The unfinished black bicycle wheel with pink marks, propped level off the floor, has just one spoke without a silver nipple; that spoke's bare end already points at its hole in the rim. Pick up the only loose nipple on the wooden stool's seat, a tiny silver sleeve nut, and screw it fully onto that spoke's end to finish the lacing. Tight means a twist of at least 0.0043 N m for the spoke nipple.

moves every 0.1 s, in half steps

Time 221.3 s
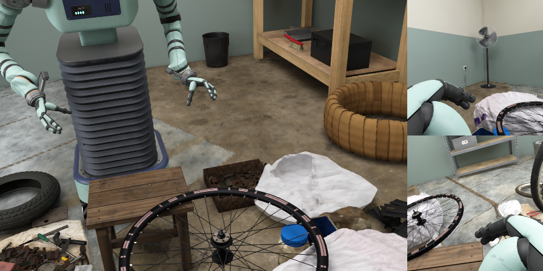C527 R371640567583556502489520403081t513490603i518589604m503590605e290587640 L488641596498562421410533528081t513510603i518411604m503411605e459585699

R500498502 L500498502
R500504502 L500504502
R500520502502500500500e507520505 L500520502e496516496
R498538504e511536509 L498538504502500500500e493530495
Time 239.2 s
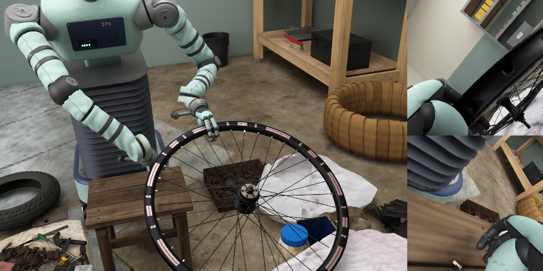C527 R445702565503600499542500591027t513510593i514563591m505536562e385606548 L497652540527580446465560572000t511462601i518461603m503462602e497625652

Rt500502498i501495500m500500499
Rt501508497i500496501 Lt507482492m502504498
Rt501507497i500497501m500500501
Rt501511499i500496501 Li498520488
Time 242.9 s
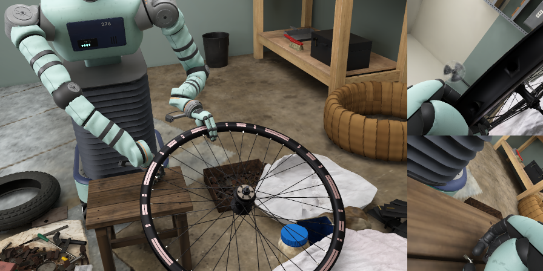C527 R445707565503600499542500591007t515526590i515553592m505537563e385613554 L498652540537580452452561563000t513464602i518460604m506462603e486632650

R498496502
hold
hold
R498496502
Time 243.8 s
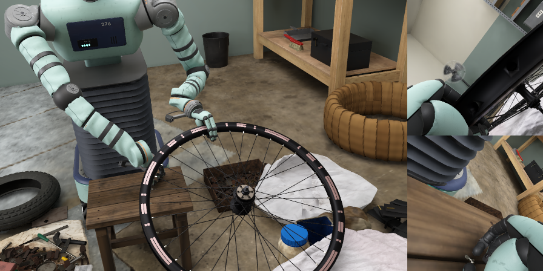C527 R445707565503600499542500591007t515526590i515553592m505537563e384614555 L498652540537580452452561563000t513464602i518460604m506462603e486632650

Rt500503500i501497500
R498496502t500505500i501495500
hold
Ri500495500
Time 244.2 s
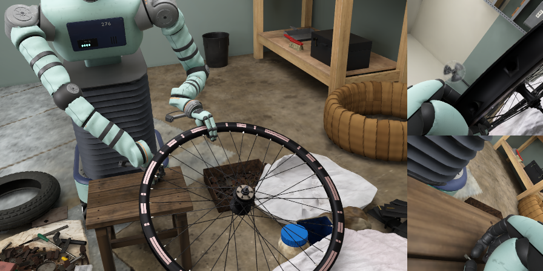C527 R445707565503600499542500591000t515530590i516548592m505537563e384614555 L498652540537580452452561563000t513464602i518460604m506462603e486632650

Rt500502500i500495500
Rt499502500i500495500
Rt500503500i501496500
Rt500500499i500499499
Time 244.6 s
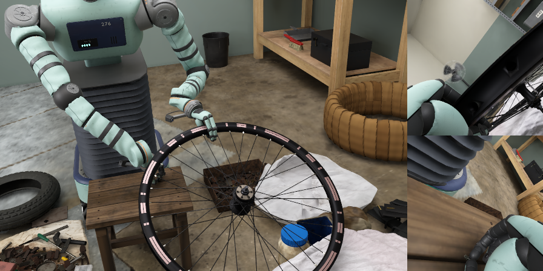C527 R445707565503600499542500591000t514531591i516545592m505537562e384614555 L498652540537580452452561563000t513464602i518460604m506462603e486632650

Rt501502498i501497498m500500497
hold
Rt501504498i501496498
Rm500500497
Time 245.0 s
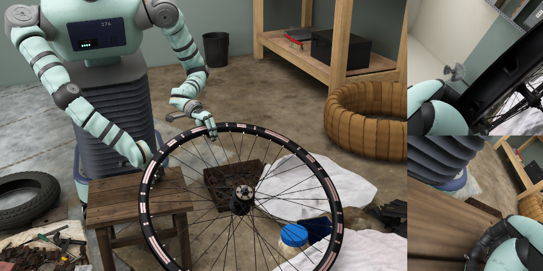C527 R445707565503600499542500591000t515531590i516545591m505537560e384614555 L498652540537580452452561563000t513464602i518460604m506462603e486632650

Rt500503499
R496488502m500500497
R496480502
R498478500m500500497 Li498521487
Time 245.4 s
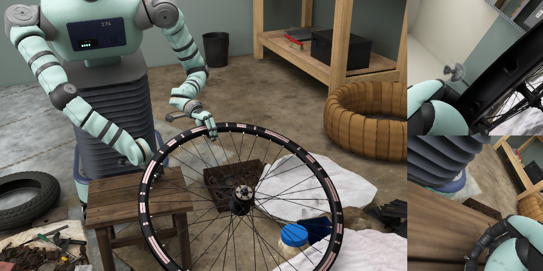C527 R444705565503600499542500591000t515531590i516545592m505537557e383613552 L498652540537580452452561563000t513464602i518460604m506462603e486632650

R500478500e489498489
R498484500e491502495
hold
hold
hold
